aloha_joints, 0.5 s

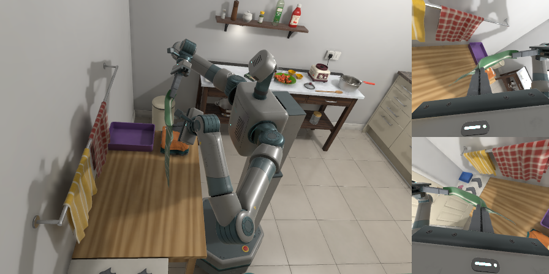R joints 92 57 -49 139 102 -70 -98, 447 -117 530, 38 68 -63, 26 -73 -63, 2. L joints 81 54 -39 131 108 -75 65, 468 127 530, 26 -73 -63, -38 -68 63, 2. Torso joints 786. Base. Camera 639 980 1238, -26 -72 -65, -96 23 13
[1.416, 0.949, -0.676, 2.286, 1.881, -1.317, 1.138, 0.02, 1.608, 1.002, -0.855, 2.425, 1.776, -1.226, -1.702, 0.02, 0.786, 0.000, 0.000, 0.000]

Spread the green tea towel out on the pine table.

[1.317, 0.981, -0.718, 2.254, 2.003, -1.351, 1.130, 0.01, 1.510, 1.001, -0.904, 2.456, 1.816, -1.192, -1.584, 0.01, 0.786, 0.000, 0.000, 0.000]
